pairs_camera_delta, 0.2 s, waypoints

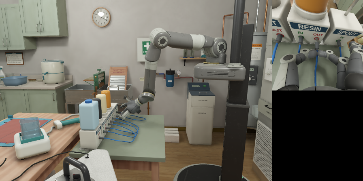R -114 190 1494, -72 58 38, 18 -38 91, 0, tips 0 -13 159, 30 106 171, 0 9 161, -30 104 173. Camera 1276, -2 -98 -21

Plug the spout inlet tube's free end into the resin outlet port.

position x=-14 y=-1 z=+1 rotation rx=+0.5 ry=+0.3 rz=+0.4 grip=+1 thumb thumb_x=+0 thumb_y=+14 thumb_z=-9 index index_x=+0 index_y=-7 index_z=+4 middle middle_x=+0 middle_y=-23 middle_z=-16 ring ring_x=+0 ring_y=+5 ring_z=-4
